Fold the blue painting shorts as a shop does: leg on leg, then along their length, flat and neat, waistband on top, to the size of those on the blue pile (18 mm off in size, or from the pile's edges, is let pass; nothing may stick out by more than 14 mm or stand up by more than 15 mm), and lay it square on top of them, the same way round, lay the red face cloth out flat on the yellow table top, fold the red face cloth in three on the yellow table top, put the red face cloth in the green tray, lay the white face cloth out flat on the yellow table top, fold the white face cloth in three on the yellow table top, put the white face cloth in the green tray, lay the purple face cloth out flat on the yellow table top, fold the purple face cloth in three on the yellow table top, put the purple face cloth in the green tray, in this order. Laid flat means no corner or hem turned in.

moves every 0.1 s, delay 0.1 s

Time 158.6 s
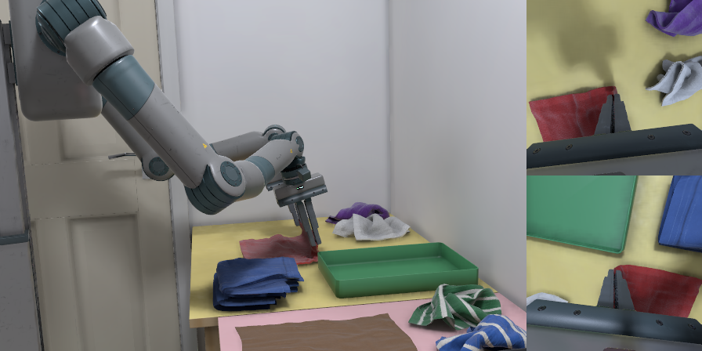C510 R529614634526597503404526489004e472558557 L522614687525597503596475512003e421562688

R478502497501500490500 L478502497501500490500
R478505497501500490500 L478505497502500490500
R478507497502500490500 L479507496502500490500
R480509497502500491500 L480509497502500491500
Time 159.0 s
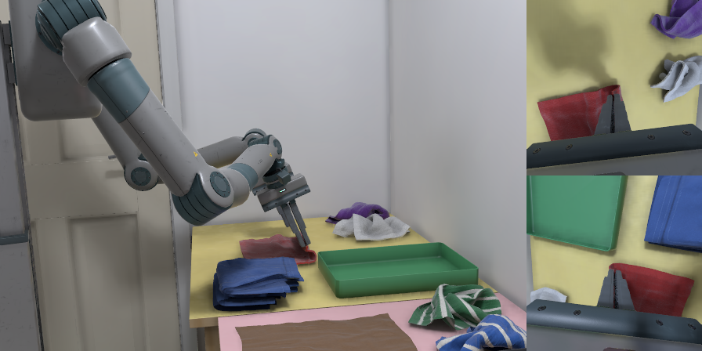C510 R522614633536593504408537489003e465562552 L515614687536593504593464512003e408569688

R482511497501500492500 L482511497501500491500e465513495
R484514497501500493500 L483514497501501493500e468511494
R485515498501500494500 L485516498501500494500
R487515498501500495500 L488515499501500495500
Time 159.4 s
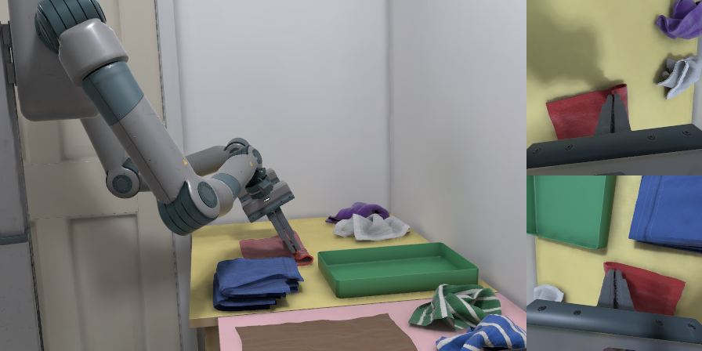C510 R516618632546589505412546490003e459566548 L509618686545589505589455511003e395573687

R491512499 L491513499
R495508499 L495508499500500498500
R498504500
R499501500 L499501500
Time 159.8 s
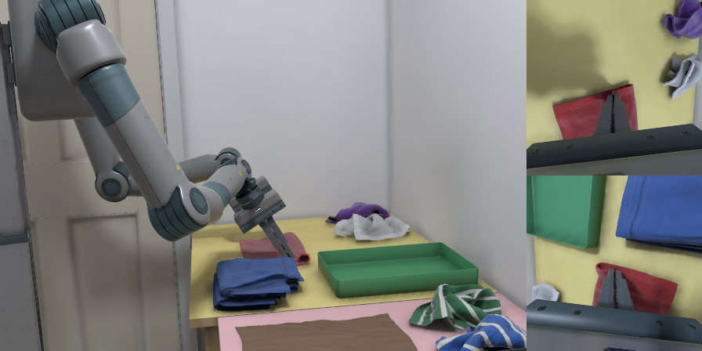C510 R513623632549587506414550490003e455568547 L506623686549587506586451511003e389575686

hold
hold
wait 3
L501500500
hold
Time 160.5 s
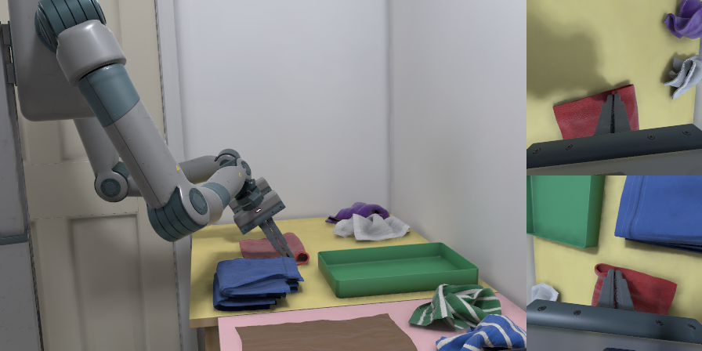C510 R513623632549587506414550490003e455568547 L506623686549587506586451511003e388575686

hold
hold
hold
R499498500500500499508 L499498499500500499510
